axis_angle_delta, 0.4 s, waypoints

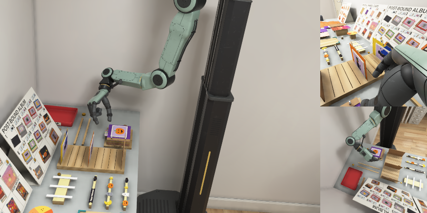R 427 -22 128, -33 50 -81, 76 65 9, 37, tips 19 17 149, 19 94 150, 8 52 89, -13 48 79. Base. Camera 316 1598 1071, -9 -88 -46, -99 4 12

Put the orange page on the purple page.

position: 1.1 1.9 -0.1; rotation: 0.50 0.40 -0.76 16.7; gripper: 1.5; thumb: 0.0 1.5 0.0; index: 0.1 -1.8 0.0; middle: 0.0 0.0 0.0; ring: 0.0 0.0 0.0
base: 0.0 0.0 0.0
